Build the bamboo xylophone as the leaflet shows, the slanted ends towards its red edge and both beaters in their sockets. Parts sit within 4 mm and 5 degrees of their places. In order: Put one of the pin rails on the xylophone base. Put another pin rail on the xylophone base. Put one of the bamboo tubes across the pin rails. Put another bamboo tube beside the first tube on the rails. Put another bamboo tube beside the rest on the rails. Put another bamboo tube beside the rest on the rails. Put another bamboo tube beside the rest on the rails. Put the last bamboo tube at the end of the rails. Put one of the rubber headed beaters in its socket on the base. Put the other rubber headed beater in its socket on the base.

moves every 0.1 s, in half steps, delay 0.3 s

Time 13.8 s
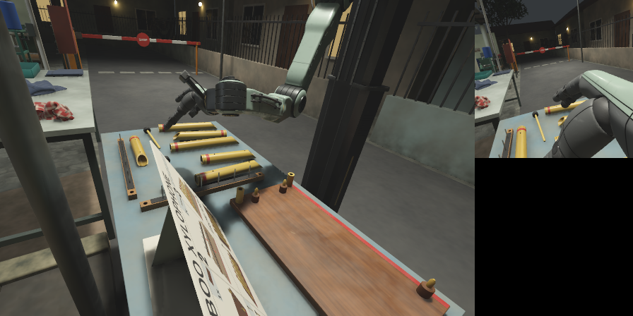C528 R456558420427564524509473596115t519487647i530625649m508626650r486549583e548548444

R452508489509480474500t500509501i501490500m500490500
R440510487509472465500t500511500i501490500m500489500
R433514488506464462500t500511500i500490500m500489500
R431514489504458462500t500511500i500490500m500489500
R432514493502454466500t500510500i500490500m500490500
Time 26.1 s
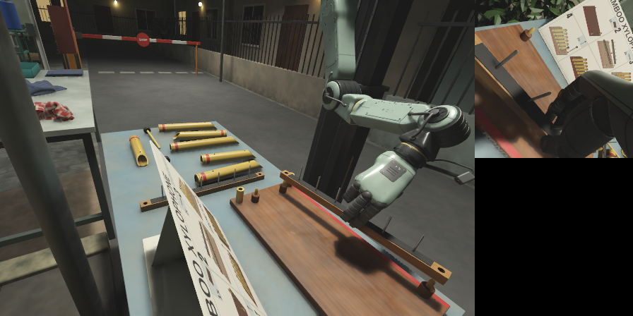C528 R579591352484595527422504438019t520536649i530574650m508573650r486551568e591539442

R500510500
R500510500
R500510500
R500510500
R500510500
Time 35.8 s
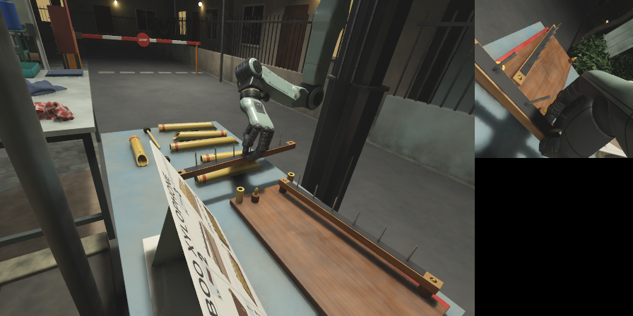C528 R520581405478596483551497414019t520532649i531569650m509569650r487551567e579551487

R533506438501446504500
R523504442503442506500
R517502444503440506500
R512502444503440506500
R508502440503440506500
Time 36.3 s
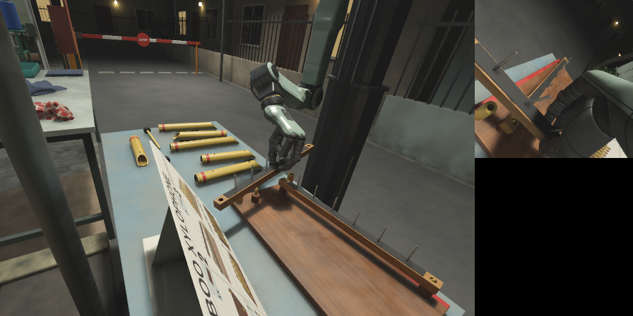C528 R538582391485596477574495433019t520532649i531570650m509569650r487551567e576550482

R507502435501442504500
R504502432500442506500
R501502432498446504500
R501504432498452504500
R500504433497456503500
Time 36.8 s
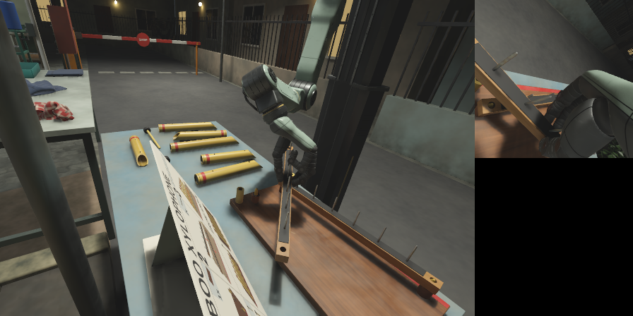C528 R542583374494596473599501484019t520532649i531570650m509569650r487551567e561544459

R498504438499464501500
R495504440499472501500
R495504446496476501500
R497504457496482501500i498491497m499489494
R499506472499490501500
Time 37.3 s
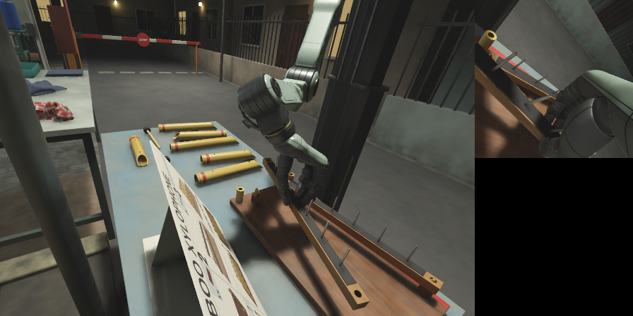C528 R543585355504596472596504529019t520532649i531570650m509569650r487551567e552530434

R498504486
hold
hold
hold
R499502501499500499500
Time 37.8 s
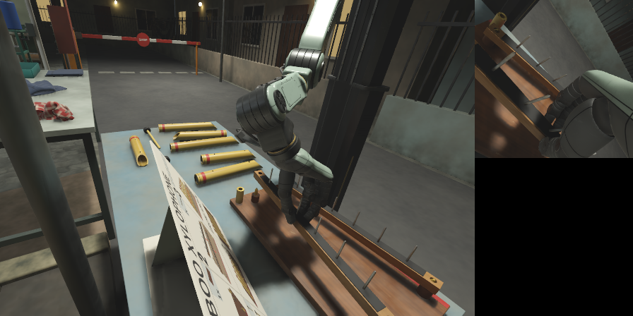C528 R542587345508596471590505543019t520532649i530570650m509569650r487551567e548518420

R500506500
R500508500496498498500
R499510501
R499510501
R499508501499500499500
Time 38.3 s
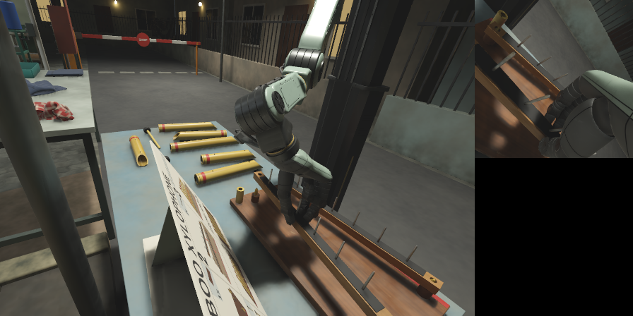C528 R542587345508595471590505542019t520532649i530570650m509569650r487551567e548518421

R500508500
R500510500499498499500
R500510500
R499510501497500500500
R499508501
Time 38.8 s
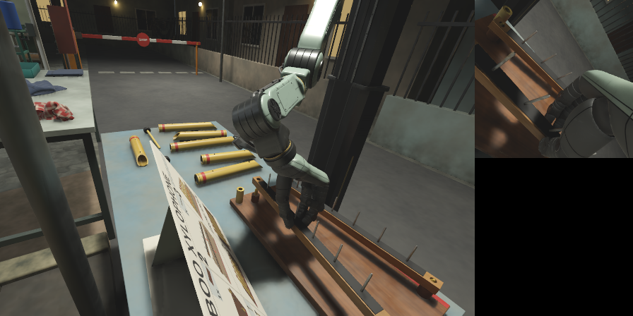C528 R542590345510595469590505543019t520532649i530570650m509569650r487551567e547518421

R501508501
R500508500
R500510500
R500510500
R500510500
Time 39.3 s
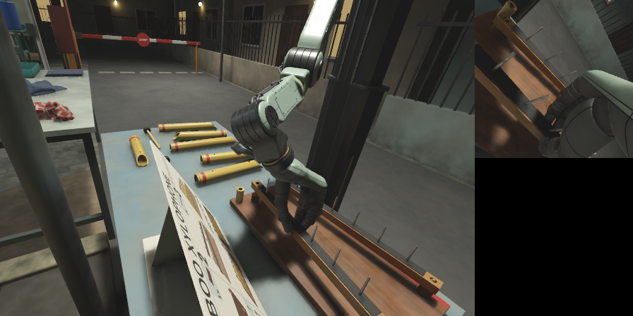C528 R542593345511594468590505544019t520532649i530570650m509569650r487551567e547518421

R500508500
R500508500
R500510500
R500510500
hold
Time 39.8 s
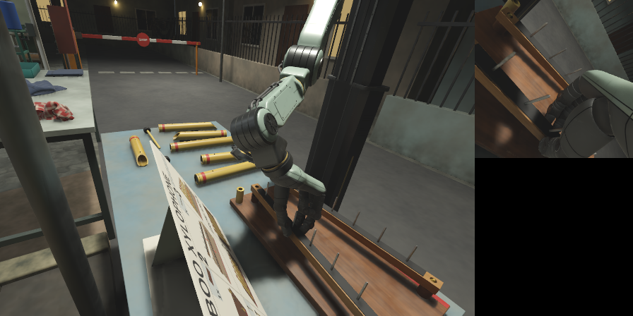C528 R542596345511594468590505544019t520532649i530570650m509569650r487551567e547516419

R499502501
hold
R501500501
hold
Rt501519495i499492498
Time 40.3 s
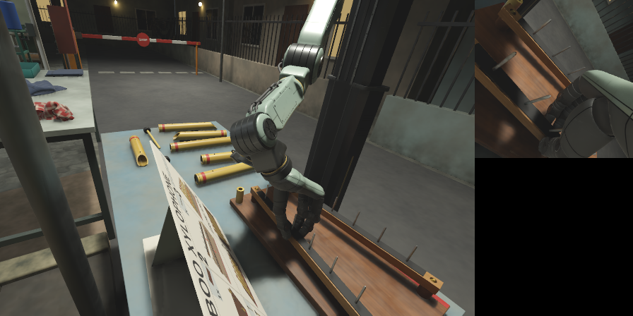C528 R542598345511594468590505544018t520532649i530570650m509569649r487551567e546515419

Rt500509498i500496499m499495498
Rt500499500i500500499m500500501
Ri500501500m500501500
hold
Rt500500499i500501500m500501499
Rt500499500i499502500m500502500
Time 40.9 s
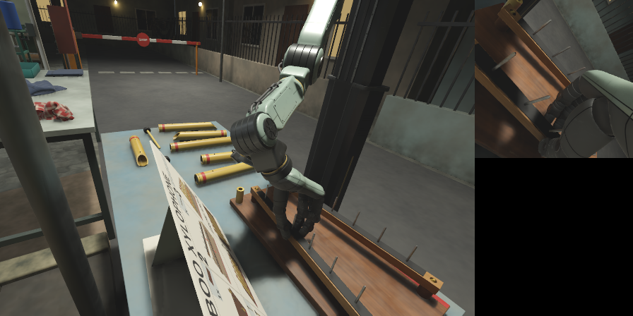C528 R542598345510594468590505544021t520530649i531570650m509570650r487551567e546516419

Rt500496500i499506500m500506500r500499501
Rt500493500i500512500m500513500r500498506
Rt500491500i500514500m500514500
Rt500494500i501511500m500511500r500499507
Rt500498500r500499507
Rt500501500m499502500
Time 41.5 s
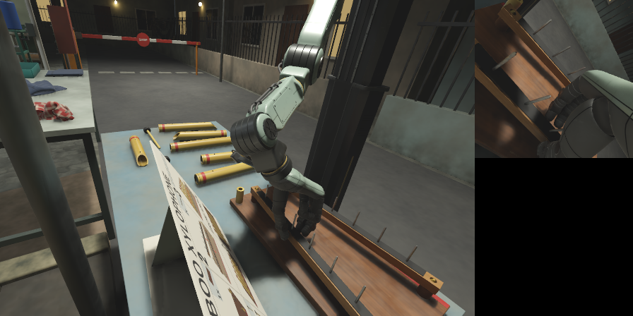C528 R542598345510594468590505544037t520524648i530580650m509580650r487550571e546516419

R500488500t500502500r500500503
R500468500t500503500r500500502
R500452500501500499500r500500501
R499442501
R484434506500508500500
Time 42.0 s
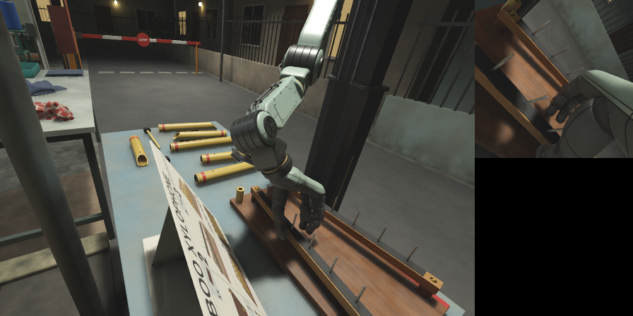C528 R542596345510594468590505544048t520522648i531589650m508588650r487549579e546516419

R465432515501522499500
R440442529503536500500
R418460541503548500500
R408474547501556499500
R404482548501560499500
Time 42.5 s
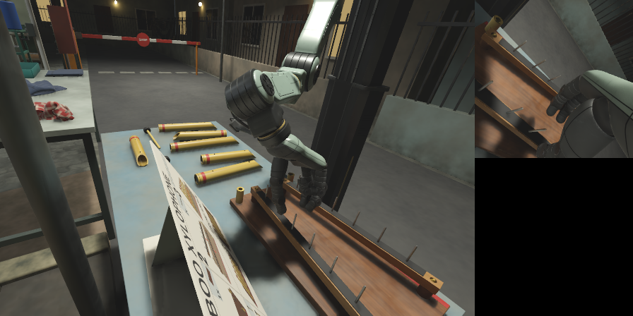C528 R536579347507594468594504533046t520523648i531589650m508588650r487548580e547521425

R405488550501560499500
R406492551499558499500
R409494554497556497500
R409494557497558497500
R407494558495558497500
